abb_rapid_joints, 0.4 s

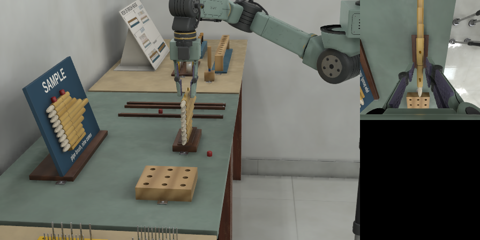R joints 36 108 -75 101 -69 100 159, 678 148 985, 0 1 -100, -100 0 0, 27. Torso joints 617. Base. Camera 453 1819 1460, 14 -94 -32, -99 -14 -2
MoveAbsJ [35.6,107.7,-75.2,100.5,-69.4,100.3,159.0], vmax, fine, tool0;
g_MoveTo 26.6;
Set_torso [616.7];
Set_base [0.0,0.0,0.0];

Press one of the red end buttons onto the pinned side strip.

MoveAbsJ [31.6,110.2,-71.5,99.2,-66.2,103.5,157.7], vmax, fine, tool0;
g_MoveTo 32.3;
Set_torso [617.9];
